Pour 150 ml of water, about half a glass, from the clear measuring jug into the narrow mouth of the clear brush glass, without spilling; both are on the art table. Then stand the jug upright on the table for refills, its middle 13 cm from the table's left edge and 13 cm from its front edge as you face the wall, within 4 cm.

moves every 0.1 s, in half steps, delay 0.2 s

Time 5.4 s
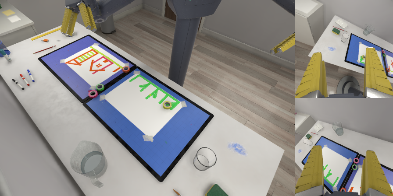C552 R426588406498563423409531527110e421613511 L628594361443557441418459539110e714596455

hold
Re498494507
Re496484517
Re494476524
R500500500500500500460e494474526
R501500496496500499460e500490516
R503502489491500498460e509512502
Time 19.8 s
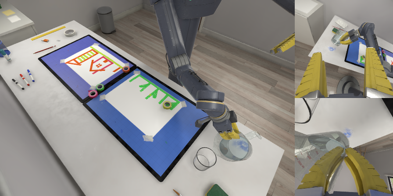C552 R589655320563576481525503597002e541638412 L628594361443557441418459539110e714596455

R493490498502502481500
R493486498501500485500
R494486499501500487500
R494488499502500489500e501498498
R494490499500500492500
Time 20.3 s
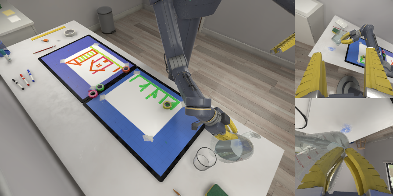C552 R587654319575564483526495596002e539639412 L628594361443557441418459539110e714596455

R498490499500500492500
R498492499500500492500
R498492499500500492500
R496492499500500492500
R496492501500500492500
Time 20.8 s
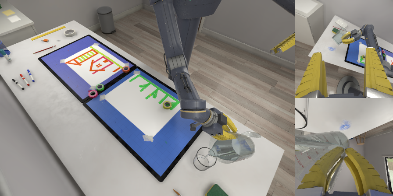C552 R586652319580558485525491596002e538639412 L628594361443557441418459539110e714596455

R496494501500500492500
R498494500499500494500
R498494499499500494500
R498494499499500496500
R498496500499500496500
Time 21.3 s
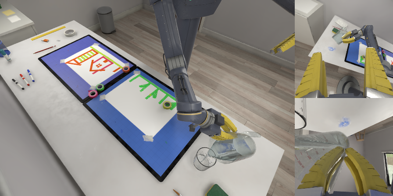C552 R585651319583553485525488596002e537639412 L628594361443557441418459539110e715596455

R500496500499500496500
R500496500
R498496500500500498500
R498496500500500498500
hold
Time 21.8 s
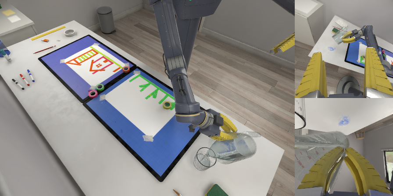C552 R585650319585550486524486596002e537639411 L628594361443557441418459539110e715596455

hold
R498496500499500496500
R498496499499500494500
R498496499499500496500
R500498500
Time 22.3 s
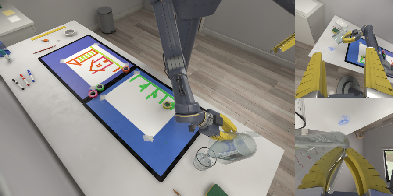C552 R585650319586549486524485596002e537639411 L628594361443557441418459539110e714596455

hold
hold
hold
hold
hold
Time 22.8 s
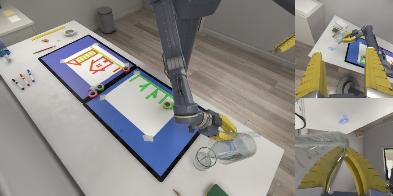C552 R585650319587548486524484596002e537639411 L628594361443557441418459539110e715596455

hold
hold
hold
hold
hold
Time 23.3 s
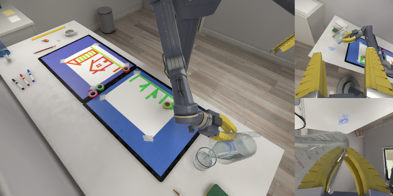C552 R585650319587548486524485596002e537639411 L628594361443557441418459539110e715596455

R502502501498500507500
R507508502494500518500
R511516503493500529500e518498506
R511522503490500533500
R513520503489500538500
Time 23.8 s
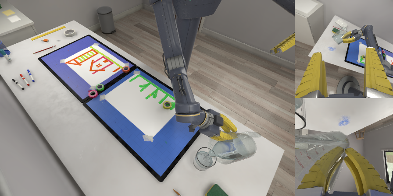C552 R585651319585551486524486596002e537639412 L628594361443557441418459539110e715596455

R513514503489500538500
R511504503490500533500
R507498502493500529500
R504498501495500522500
R504498501496500515500
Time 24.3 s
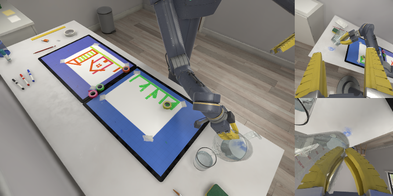C552 R589656320563575480526504596002e541639413 L628594361443557441418459539110e714596455

hold
hold
hold
hold
R498498500498500500500
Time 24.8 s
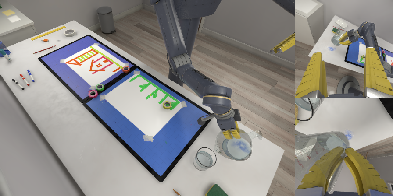C552 R590655320553582478526509596002e543638412 L628594361443557441418459539110e715596455

hold
hold
R502490500497498505500
R502480500496496509500
R504466501492494518500
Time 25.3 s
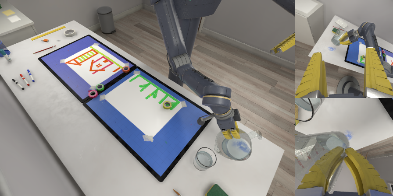C552 R589656320553582478526510596002e543638412 L628594361443557441418459539110e715596455

R505456503490492527500
R511452503489490530500
R517456504489486530500
R522464505487480530500
R528472505486476528500
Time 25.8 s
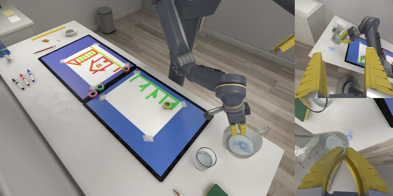C552 R591647321539589475517519597002e547634409 L628594361443557441418459539110e715596455

R532482505487474524500
R534492506488472519500
R539502507488470517500
R541512508488470517500
R539536507489472515500
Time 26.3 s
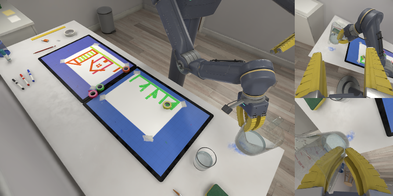C552 R598642322522593472491531595002e551628406 L628594361443557441418459539110e714596455

R535558508493476512500
R524576506496482507500
R515582504497490503500
R507582502498496499500
R504572501498498499500
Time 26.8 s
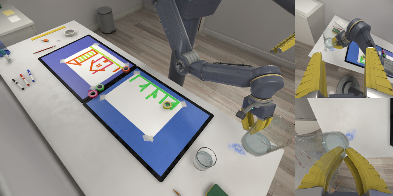C552 R608653324516594470465534587002e548629405 L628594361443557441418459539110e714596455

R502556501
R500540502
R500526502
R500516500
R500506500
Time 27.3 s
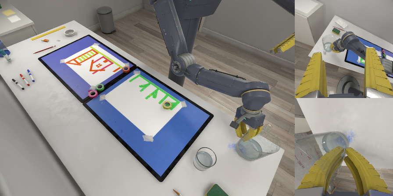C552 R609671324517594469462535586002e544632406 L628594361443557441418459539110e715596455

hold
hold
R500504500502498500540
hold
R500502500500500500500
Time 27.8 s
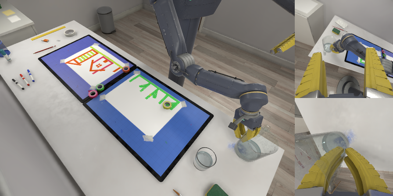C552 R609673324517593469463535586002e543633407 L628594361443557441418459539110e715596455

hold
hold
hold
hold
hold
